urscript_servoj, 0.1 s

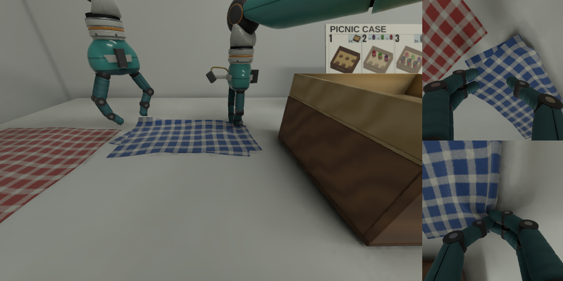R joints 98 32 -73 61 84 -85 49, 603 -72 821, 0 -1 -100, 100 1 0, 0, tips 0 -6 145, 12 3 146, -12 2 146. L joints 107 61 -91 93 -82 74 9, 538 193 864, 0 0 -100, 72 -70 0, 43, tips 0 31 145, 12 -29 146, -12 -29 146. Torso joints 429. Base. Head 0 30. Camera 193 0 988, 87 0 -50, 0 -100 0
servoj([1.7096, 0.5638, -1.2738, 1.0643, 1.4619, -1.4770, 0.8474]) # right
rq_move(255) # right
set_thumb([0.000, -0.006, 0.145]) # right
set_index([0.012, 0.003, 0.146]) # right
set_middle([-0.012, 0.002, 0.146]) # right
servoj([1.8697, 1.0627, -1.5913, 1.6174, -1.4380, 1.2943, 0.1593]) # left
rq_move(168) # left
set_thumb([0.000, 0.031, 0.145]) # left
set_index([0.012, -0.029, 0.146]) # left
set_middle([-0.012, -0.029, 0.146]) # left
set_torso([0.429])
set_base([0.000, 0.000, 0.0000])
set_head([-0.0004, 0.5233])

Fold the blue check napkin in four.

set_thumb([0.000, 0.022, 0.126]) # right
set_index([0.012, -0.019, 0.133]) # right
set_middle([-0.012, -0.019, 0.133]) # right
servoj([1.8622, 1.0878, -1.5848, 1.6798, -1.4540, 1.2908, 0.0456]) # left
